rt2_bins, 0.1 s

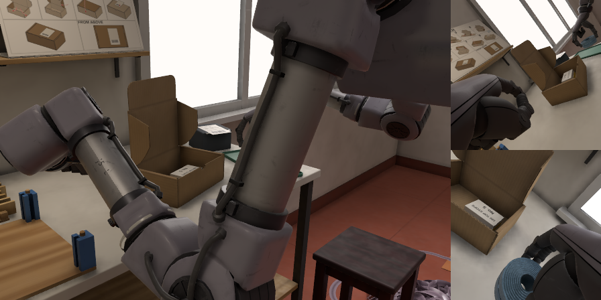R 511 -420 101, -1 9 -100, 98 19 0, 64, tips 15 6 124, 24 85 126, 5 86 125, -12 43 56, -28 40 51. L 494 182 176, 28 -34 -90, -56 70 -44, 0, tips 33 -78 94, 27 -111 121, 5 -40 64, -11 -37 59, -27 -36 54. Base. Camera -124 616 472, 55 -77 -31, -81 -59 3

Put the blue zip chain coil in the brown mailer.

0 138 138 133 127 128 130 124 128 129 128 128 128 128 128 127 128 128 128 128 128 128 128 128 128 128 128 128 128 255 128 128 128 128 128 128 128 128 128 128 128 128 128 128 128 128 128 128
